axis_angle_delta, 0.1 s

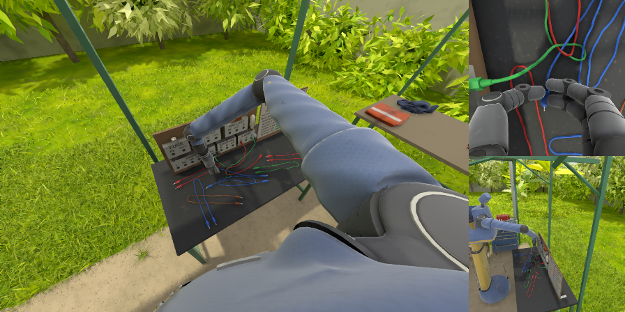R 765 -163 33, -2 -24 -97, -100 9 -1, 1, tips 0 -14 159, 15 7 160, -15 11 161. Base. Head -23 49. Camera 132 -36 910, 60 -26 -76, -40 -92 0

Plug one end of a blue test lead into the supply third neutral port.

position: -0.8 0.0 4.1; rotation: -0.45 0.77 -0.45 0.1; gripper: 0.0; thumb: 0.0 0.9 -0.5; index: 0.0 -0.7 -0.4; middle: 0.0 -0.8 -0.4
base: 0.0 0.0 0.0
